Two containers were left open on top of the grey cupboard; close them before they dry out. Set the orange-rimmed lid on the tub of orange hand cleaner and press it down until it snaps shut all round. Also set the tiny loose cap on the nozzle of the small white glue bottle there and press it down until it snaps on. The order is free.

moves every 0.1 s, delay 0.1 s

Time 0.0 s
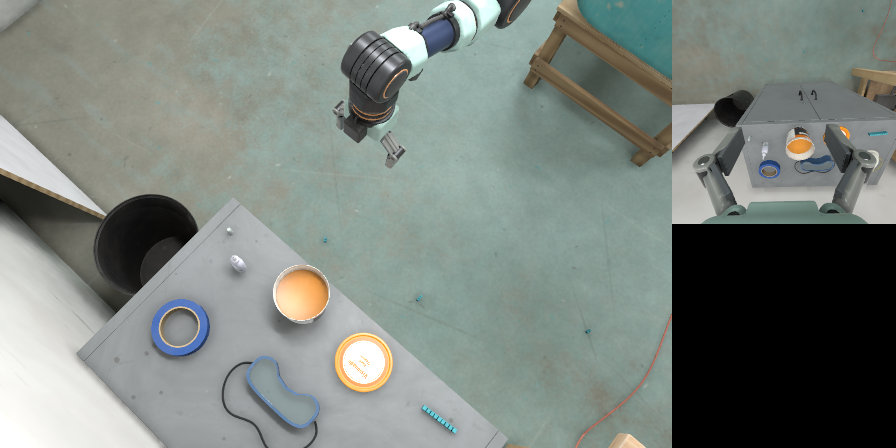C573 R514732359500600500574500433096e566698410

hold
B504504500
B513514500
B523525500
B530532500
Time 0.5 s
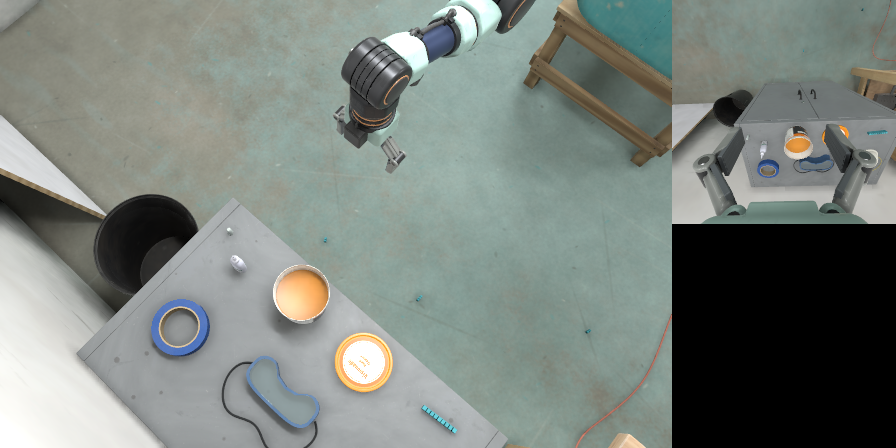C573 R515732353500600500574500433096e567698404

B529530500
B521522500
hold
hold
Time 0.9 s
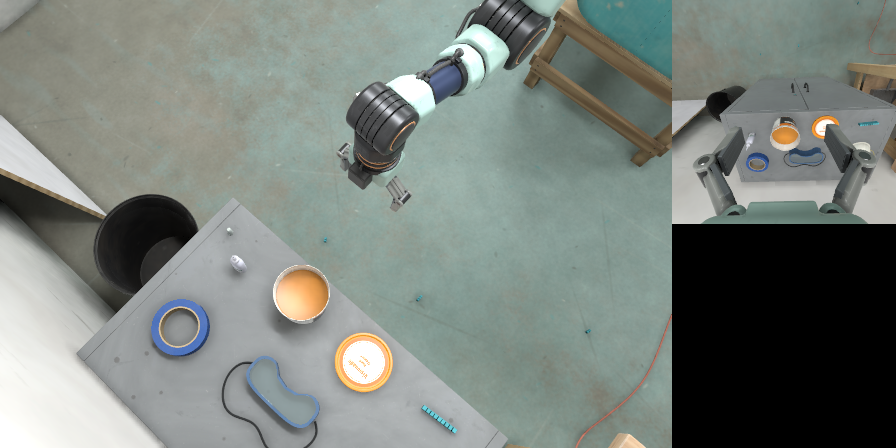C573 R516732340500600500574500433096e568698391

hold
hold
hold
hold
R500498490500494504460
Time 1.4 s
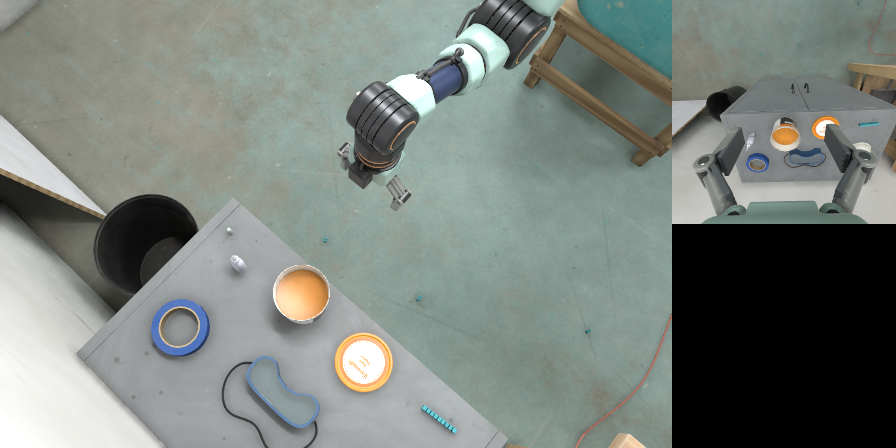C573 R516732341500600500574500433096e568698392

R500497480500488509460
R501496474500485511460
R501496474500484511460
R501495474500484511460
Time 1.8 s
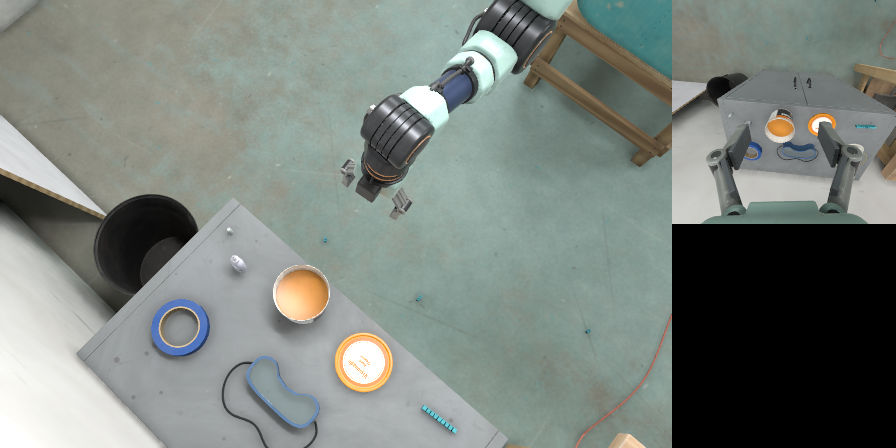C573 R516731331487599499585511449063e571697387

R501495474500485511460
R500495475500485511460
R500496474499485511466
R501496474499485512500
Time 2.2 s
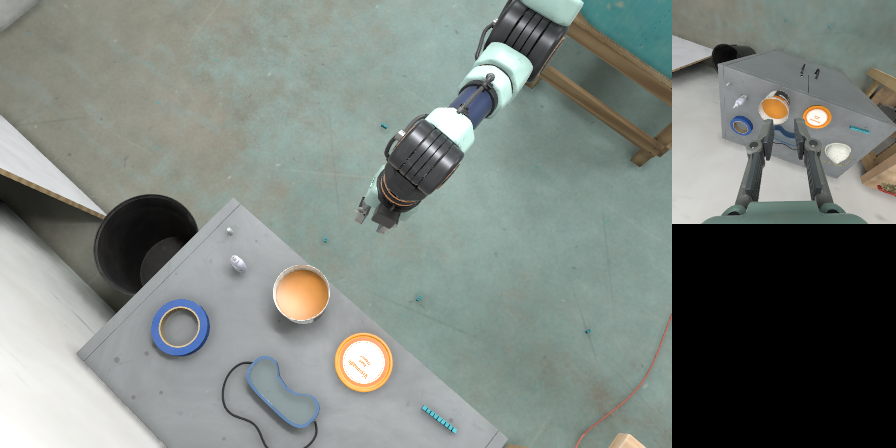C573 R516729320472596495592525468005e574696383

R501496474499485512500
R501495474500484511500
R501495474500484511500
R501495474500484511500
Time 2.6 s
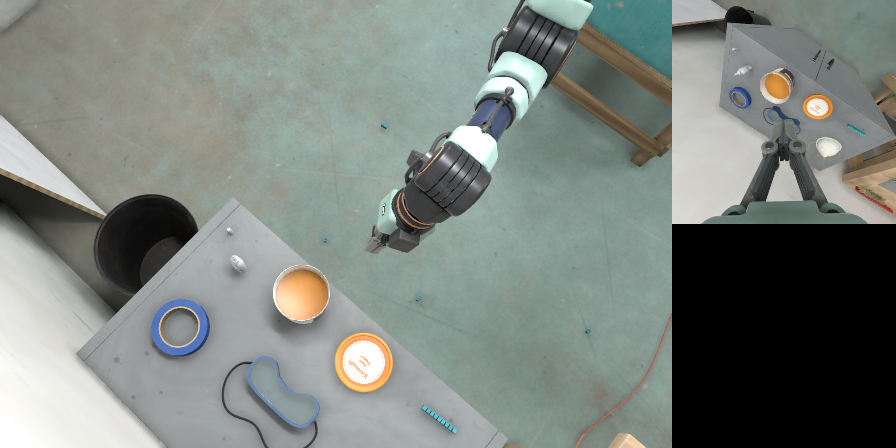C573 R516727311461591489592538486000e578695380

R502496474499485511500
R501495474499485512500
R501495474499484511500
R501495474499484511500
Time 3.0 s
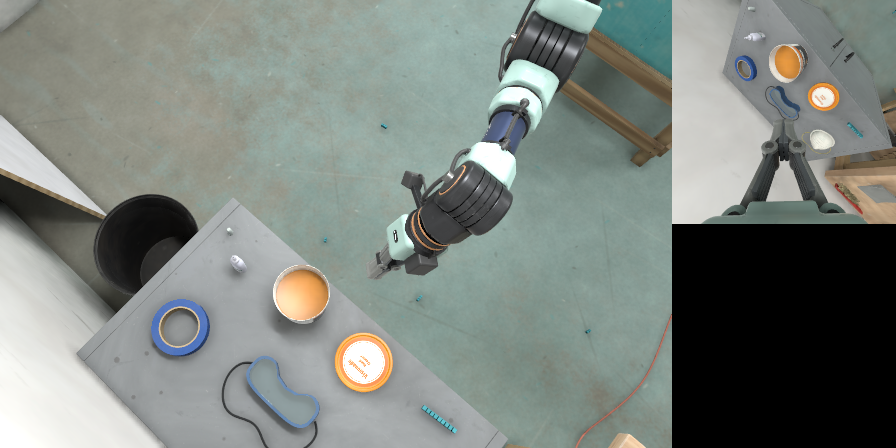C573 R516725299450584478584553508000e580695378

R501496473500484511500
R502496474500485511500
R501495475499485511500
R501495475499484511500
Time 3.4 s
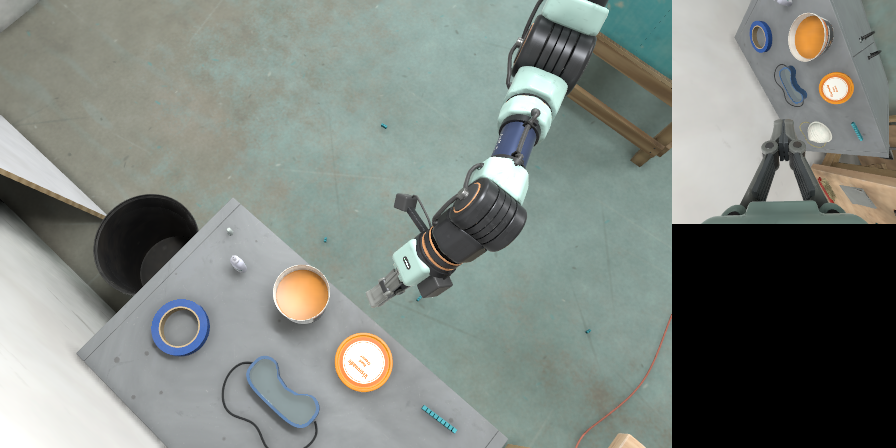C573 R516724289444576468573564524000e582694375

R501495474499484511500
R501495473499484511500
R502496476499486511500
R501497485500491507500
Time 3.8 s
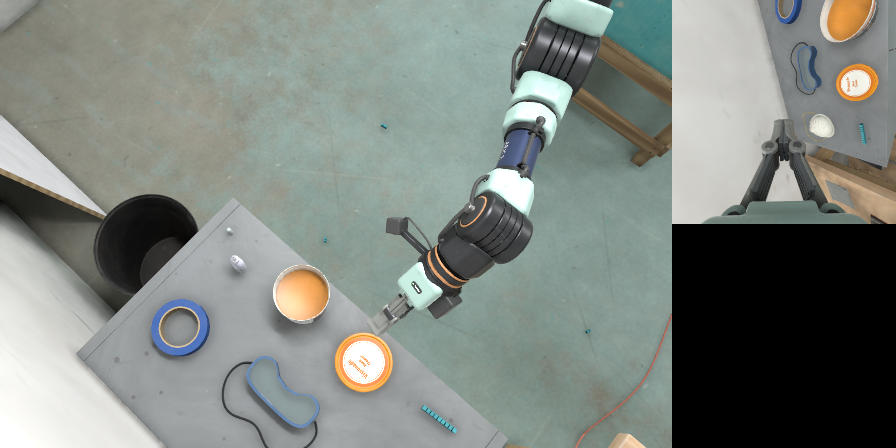C573 R517721278441566454553575540000e583692373

hold
R500500499499499500500
R500501500
hold
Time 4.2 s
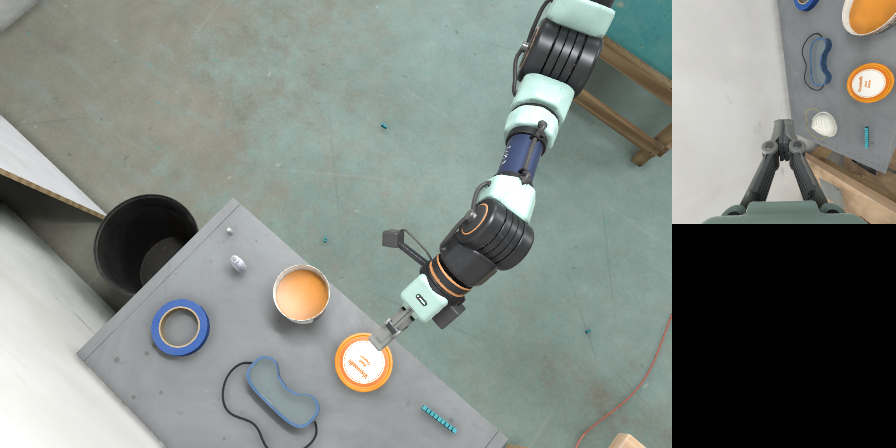C573 R517721276441565452550576541000e583692373

hold
hold
R500501501
R500504500e500504500
R500509500e500509500
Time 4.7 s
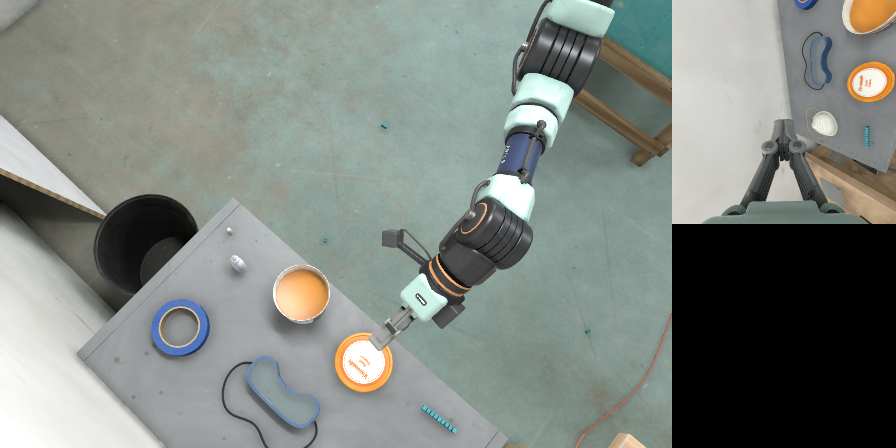C573 R517722276441565452550576541000e583692373

R500513500e500514500
R500517500e500518500
R500521500e500521500
R500525500e500522500
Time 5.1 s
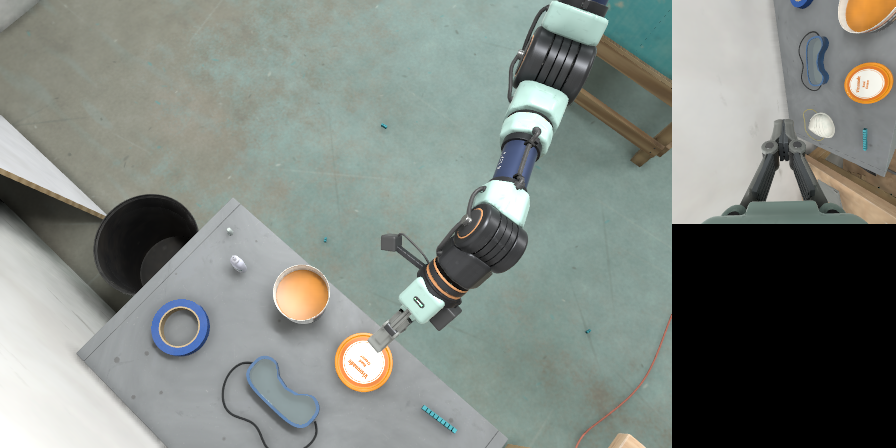C573 R517729276441565452550576541000e583699373

R500528500e500523501
R500526500e500523501
R500524500e500523500
R500522500e500523500
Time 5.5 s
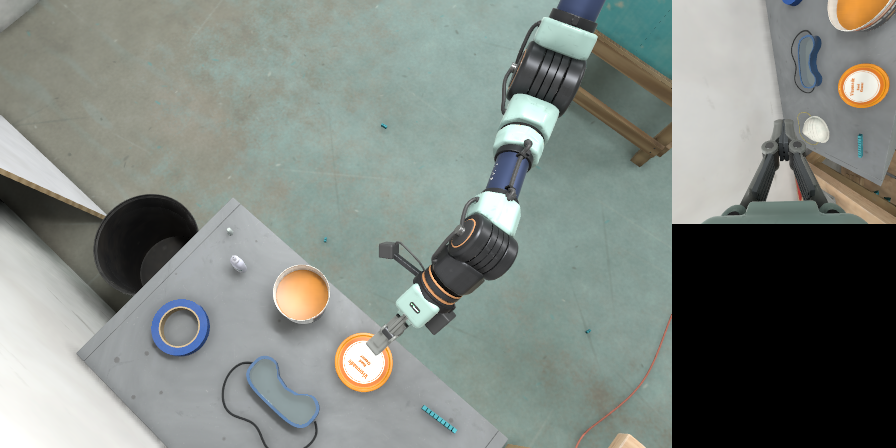C573 R517739276441565452550576541000e583709374

R500523500e500523500
R500522500e500522500
R500522500e500522500
R500522500e500522500
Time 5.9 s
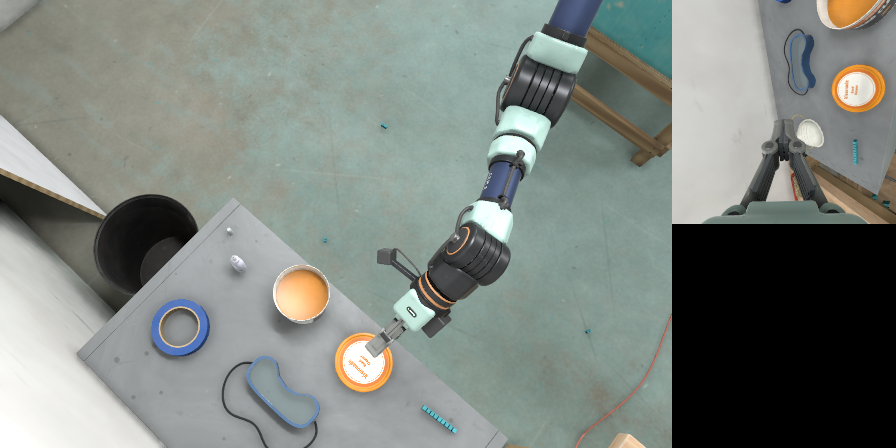C573 R517750276441565452550576541000e583718374

R500521500e500522500
R500520500e500522500
R500522500e500523500
R500523500e500523500
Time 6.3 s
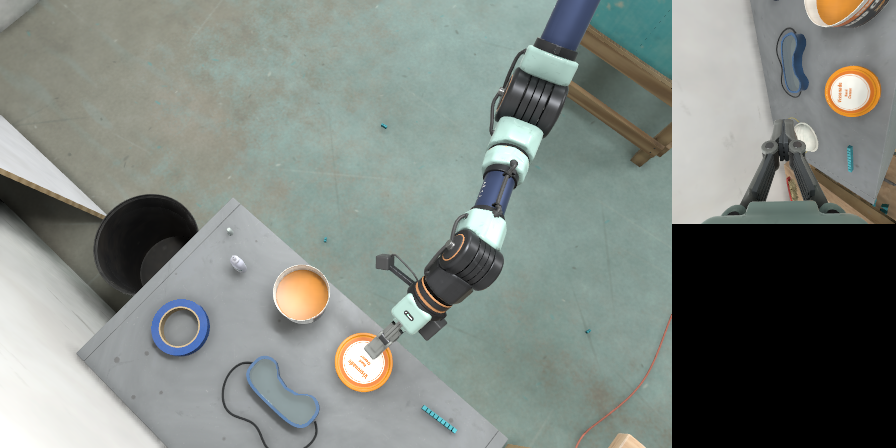C573 R517758276441565452550576541000e583727374

R500525500e500523500
R500523500e500523500
R500522500e500523500
R500522500e500523500
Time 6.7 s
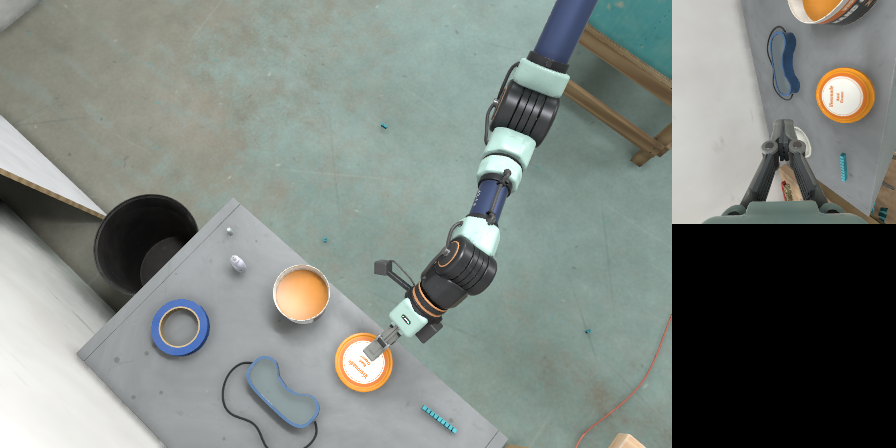C573 R517767276441565452550576541000e583736374

R500522500e500523500
R500523500e500523500
R500524500e500523500
R500522500e500522500
